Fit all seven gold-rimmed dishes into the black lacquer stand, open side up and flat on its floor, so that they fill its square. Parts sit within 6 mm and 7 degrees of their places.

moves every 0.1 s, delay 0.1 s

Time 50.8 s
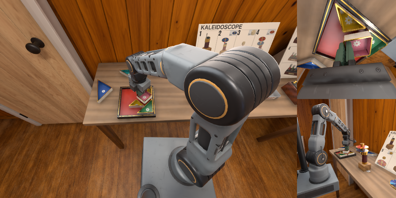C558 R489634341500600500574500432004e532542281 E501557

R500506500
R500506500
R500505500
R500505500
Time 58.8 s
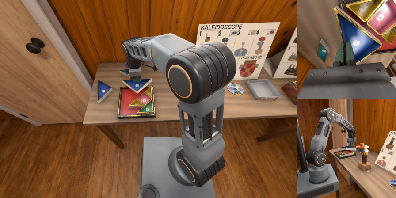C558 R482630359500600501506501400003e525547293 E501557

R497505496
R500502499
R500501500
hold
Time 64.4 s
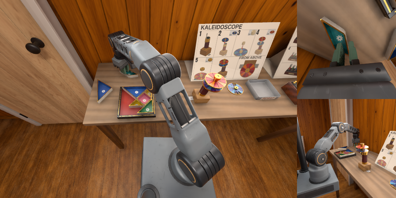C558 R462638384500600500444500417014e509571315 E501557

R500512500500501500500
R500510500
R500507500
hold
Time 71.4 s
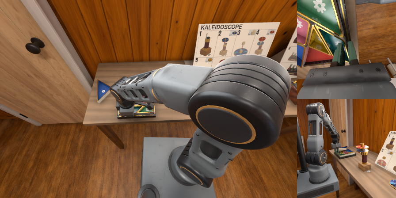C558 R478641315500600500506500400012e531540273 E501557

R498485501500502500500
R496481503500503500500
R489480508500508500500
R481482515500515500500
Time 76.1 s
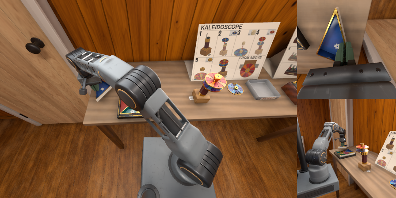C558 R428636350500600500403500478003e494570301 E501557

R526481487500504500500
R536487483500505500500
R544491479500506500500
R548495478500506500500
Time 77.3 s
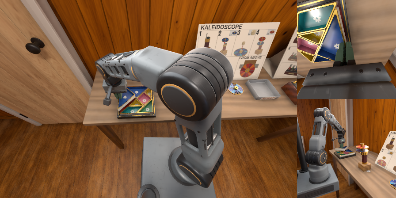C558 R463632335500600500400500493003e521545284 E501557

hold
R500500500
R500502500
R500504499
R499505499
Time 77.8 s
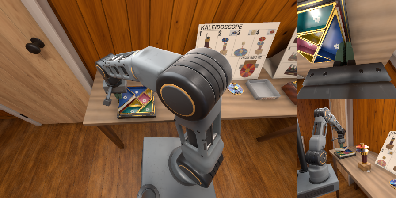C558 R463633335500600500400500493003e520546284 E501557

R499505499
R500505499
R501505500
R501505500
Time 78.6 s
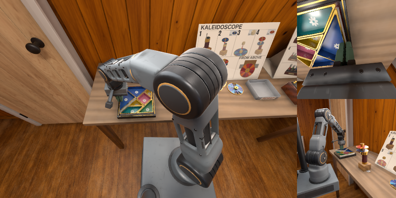C558 R463638335500600500400500493003e519546285 E501557

R500506500
R500505500
R500505500
R500504500
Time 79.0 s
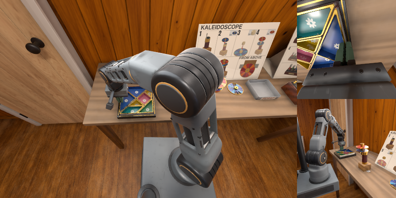C558 R463640335500600500400500493003e518547286 E501557

hold
hold
R500501500500500500510
R500501500500500500508
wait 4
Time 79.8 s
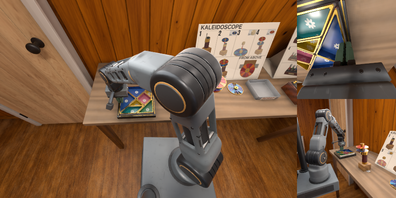C558 R463641335500600500400500493003e518547286 E501557

hold
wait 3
R500496500
R501490500500500500540
R501481499500500500540
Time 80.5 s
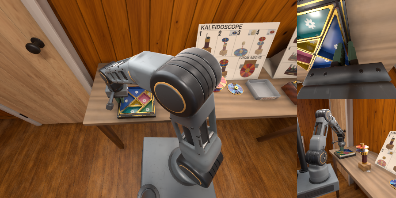C558 R463641335500600500400500493011e518547286 E501557

R503474498500500500540
R508468495500500500540
R515465491500500500540
R524465485500500500540
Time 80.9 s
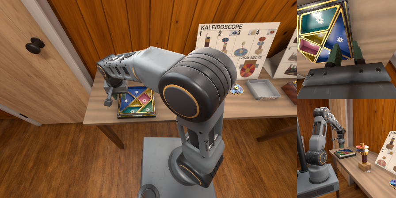C558 R465630333500600500400500493035e523544282 E501557

R532466480500500500536
R535469478
R533474479
R524482485
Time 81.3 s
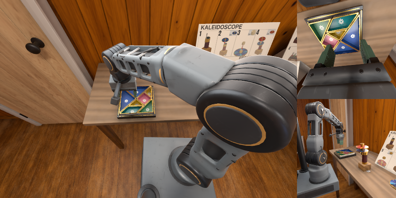C558 R477615326499600500400499493071e536540270 E501557

R515489491
R507496496
hold
R500500500
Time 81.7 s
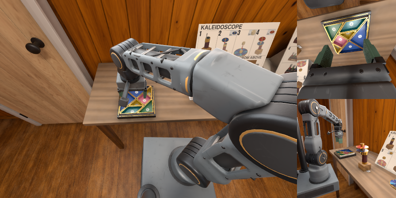C558 R485610322499600500400499493080e543539264 E501557

hold
hold
hold
hold
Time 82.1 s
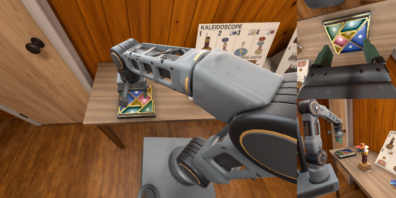C558 R485610322500600500400500493080e543539264 E501557

hold
hold
hold
hold
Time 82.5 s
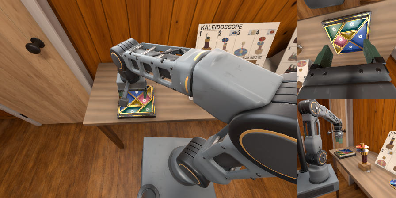C558 R485610322500600500400500493080e543539264 E501557

done
